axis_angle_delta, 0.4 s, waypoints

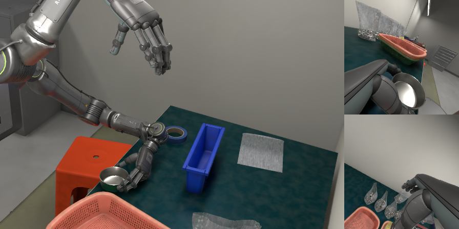R 706 21 735, 0 0 -100, 100 0 0, 114, tips 18 -13 147, 25 124 148, 5 125 149, -15 125 145, -33 123 122. L 433 356 31, -56 -61 -56, -74 67 0, 99, tips 18 3 148, 28 -117 149, 7 -111 149, -12 -48 69, -25 -48 62. Camera 1217 -812 1170, -38 77 -51, 87 49 8

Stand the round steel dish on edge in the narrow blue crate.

right position: 0.0 0.0 0.0; rotation: 0.69 -0.72 0.04 0.1
left position: 1.8 0.3 1.2; rotation: 0.65 -0.66 -0.38 11.3; gripper: 8.4; thumb: 0.0 -0.8 0.1; index: -0.1 0.5 0.1; middle: 0.0 0.4 0.0; ring: 0.0 -0.1 -0.2; little: 0.0 0.0 0.0
